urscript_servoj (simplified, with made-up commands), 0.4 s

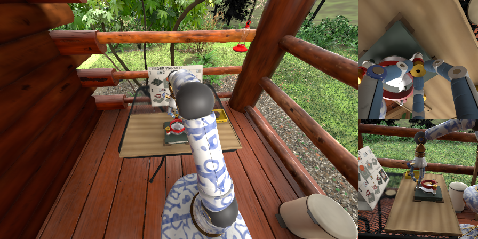R joints -21 29 -20 87 10 66 74, 557 55 843, 1 0 -100, 26 -97 1, 21, tips 0 -18 147, 15 10 146, -16 10 146. Torso joints 354. Camera 19 136 1378, 67 -12 -73, -18 -98 0
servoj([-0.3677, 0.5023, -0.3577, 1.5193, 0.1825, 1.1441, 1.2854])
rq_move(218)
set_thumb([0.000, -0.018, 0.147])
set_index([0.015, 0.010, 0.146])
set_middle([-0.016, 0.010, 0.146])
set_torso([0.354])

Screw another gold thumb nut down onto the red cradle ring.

servoj([-0.4777, 0.5261, -0.5164, 1.5189, 0.2673, 1.1590, 2.0096])
rq_move(217)
set_thumb([0.000, -0.019, 0.146])
set_index([0.016, 0.011, 0.147])
set_middle([-0.017, 0.010, 0.146])
